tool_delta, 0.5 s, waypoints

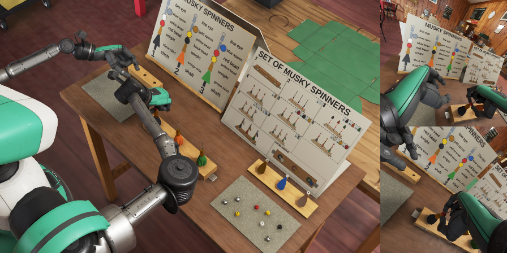R -105 1075 877, 0 100 0, 72 0 69, 3, tips 18 33 106, 19 58 107, 6 44 64, -10 42 57, -22 41 52. L -189 1003 993, 68 50 -53, -62 1 -78, 14, tips 15 -27 124, 15 -68 126, 6 -43 74, -10 -40 66, -21 -39 60. Base. Camera 1181, 0 80 60, 100 -1 0

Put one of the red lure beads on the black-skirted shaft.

R500500501500500500505t500496500i500503500m500500500r500500500l501499501 L500499500500500500499t500500500i500501500m500500500r500500500l500500500 B500500500
